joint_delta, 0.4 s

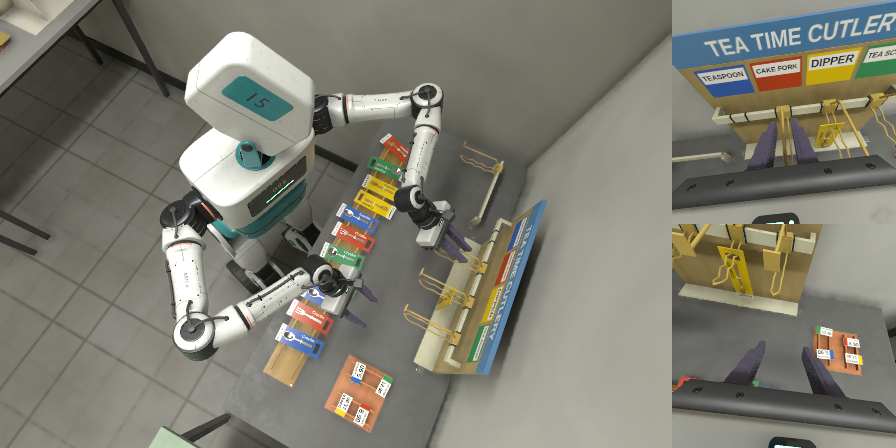R joints 106 31 -101 114 65 -66 72, 536 -41 196, 59 20 -78, 33 -95 0, 67. L joints 110 45 -101 109 51 -81 86, 622 253 284, 76 24 -60, 31 -95 1, 26. Torso joints 300. Base. Camera 543 -257 1311, -21 29 -93, 71 70 5

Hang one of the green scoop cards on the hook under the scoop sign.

R481396513445649438477500 L562536522536561463466500 T499
